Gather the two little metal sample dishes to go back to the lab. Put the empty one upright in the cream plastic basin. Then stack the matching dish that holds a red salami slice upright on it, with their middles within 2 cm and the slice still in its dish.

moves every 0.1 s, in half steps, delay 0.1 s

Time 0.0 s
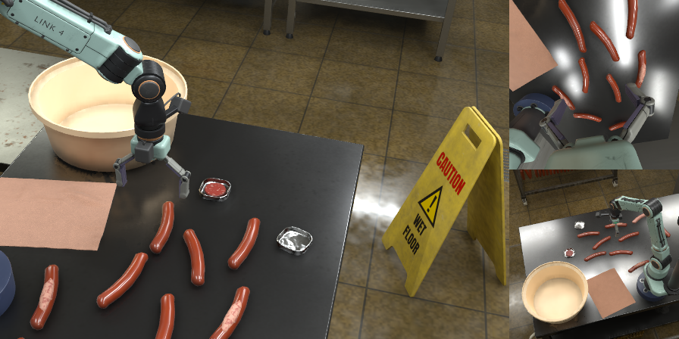C537 R468673466500600500597500477092e414582456

hold
R511506504502502499500
R529514511504506499500
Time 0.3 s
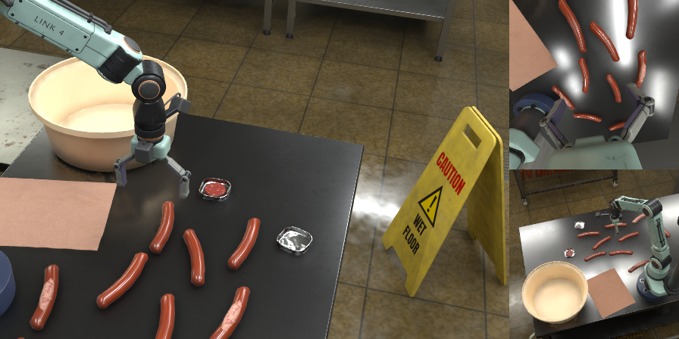C537 R468674466500600500597500477092e414582456

R556528520507510499500
R585544531512516499500
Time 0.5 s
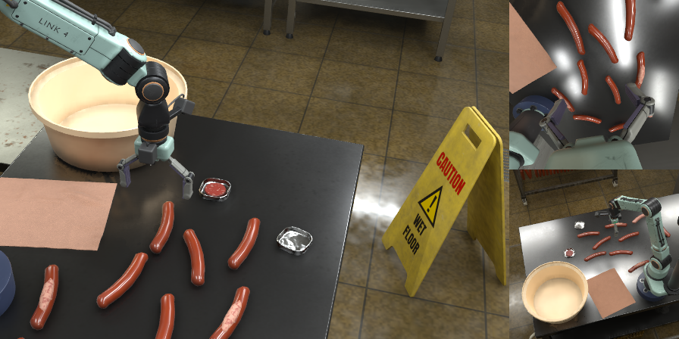C537 R471675467501600502597500474092e418584457

R606556539513520497500
R621564545516522495500
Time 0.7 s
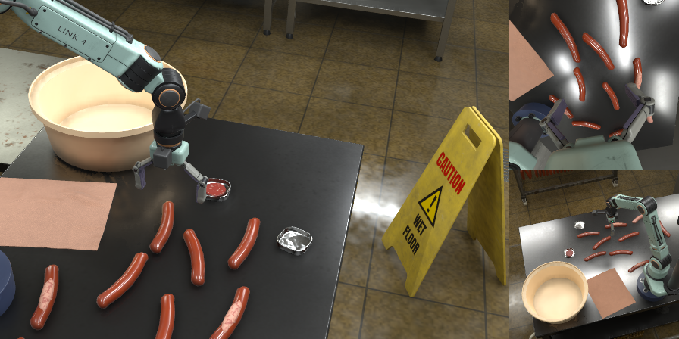C537 R479679470501600505595500470092e425588458

R628566547517524492500
R631568548517524492500
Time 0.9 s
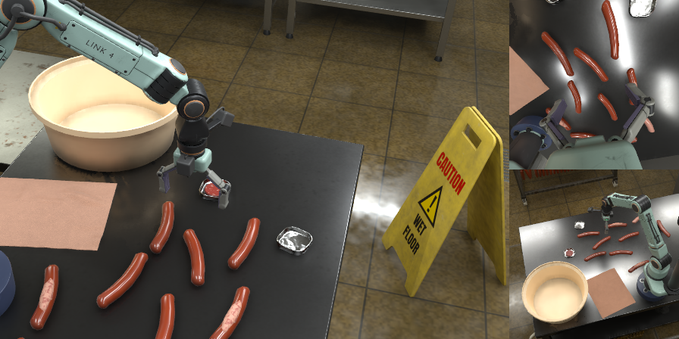C537 R489684473503600509593501464092e434594459

R631568548517524492500
R631570548515526491500
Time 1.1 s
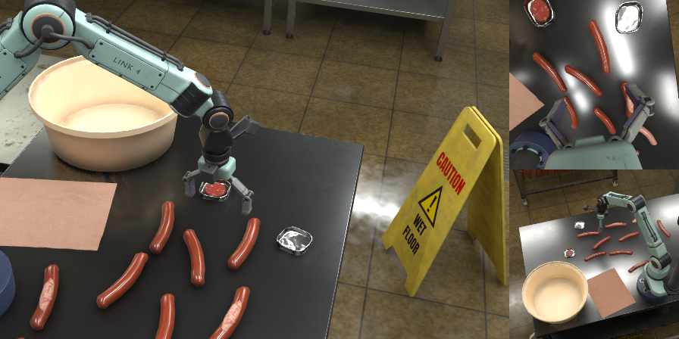C537 R499689477506599513591501458092e442601459

R626568549515526491500
R622564547515524491500
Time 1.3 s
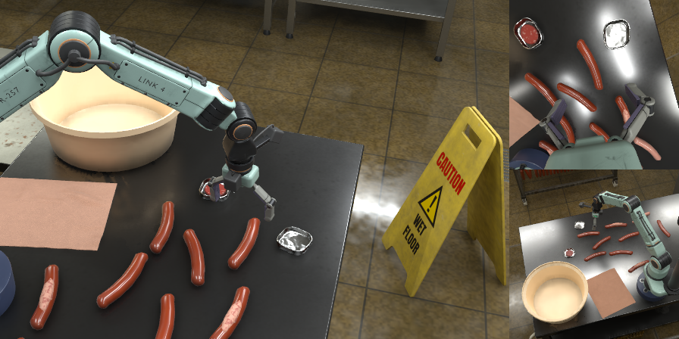C537 R507693480508598516588500453092e445606459

R606556539514520492500
R583544532511516491500
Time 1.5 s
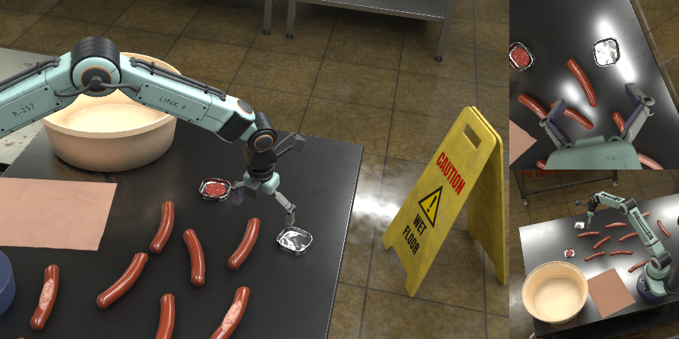C537 R518699484512597520585501447092e454620460

R557530521
R537518515505508496500
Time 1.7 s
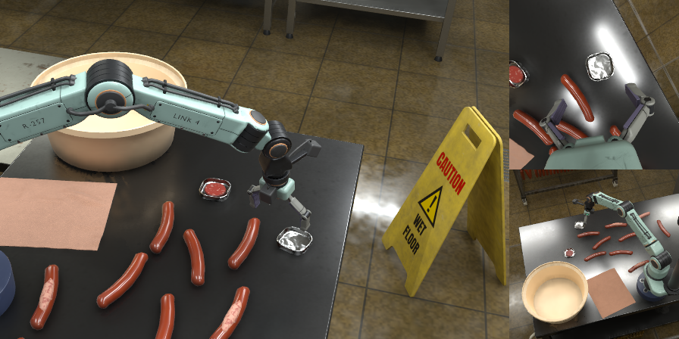C537 R523702486514597522583500444092e456626460

R522510508
hold
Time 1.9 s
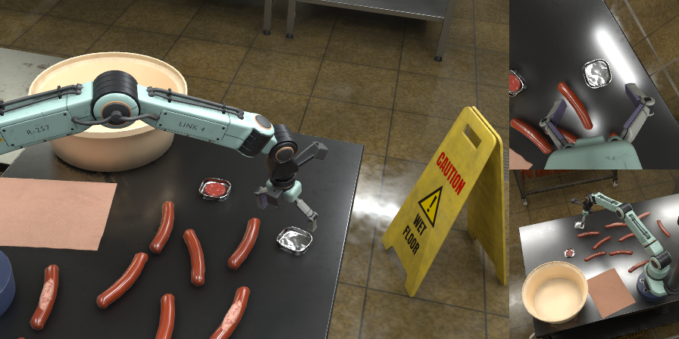C537 R526703486515596522582501442092e457629460

hold
hold
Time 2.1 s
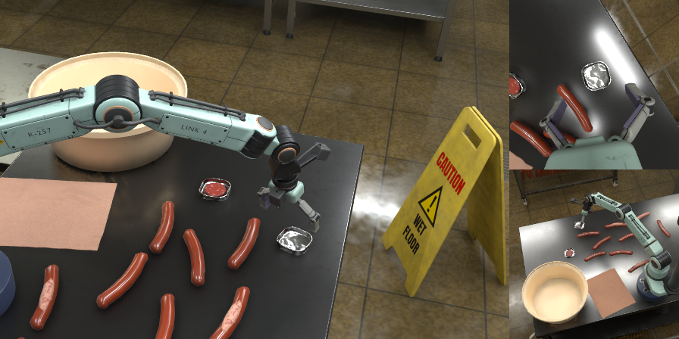C537 R526703487515596522581501442092e458630460

hold
R501502502
R504518505499498498500
R509538508499496498500
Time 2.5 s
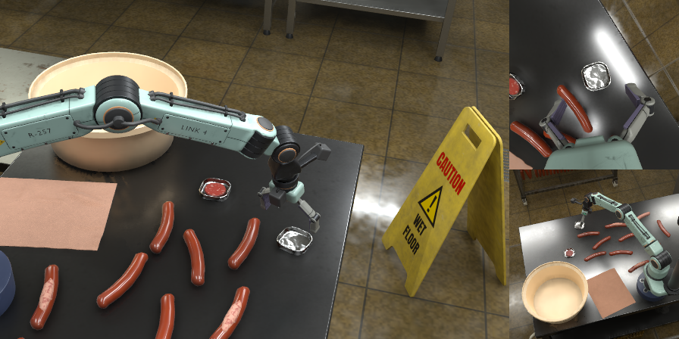C537 R526704487515596523581501442092e458631460

R513560513500492500500
R514572515500492500500
